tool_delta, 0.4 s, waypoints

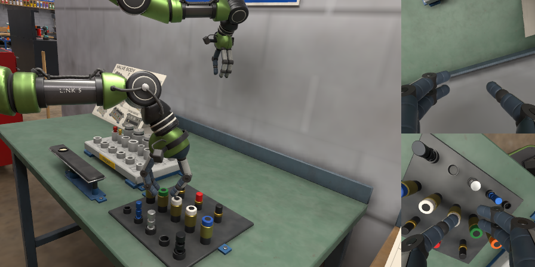R -55 348 607, -4 100 1, -99 -4 11, 27, tips 0 -23 146, 12 21 147, -12 21 146. L 87 128 1149, 0 100 0, -39 0 92, 53, tips 0 36 146, 12 -34 147, -12 -34 147. Base. Camera 440, 3 32 95, 100 -9 0

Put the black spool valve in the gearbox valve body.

R599435513498500516500t500500500i500500500m500500500 L500500500500500500501t500501500i500500500m500499500 B500500500
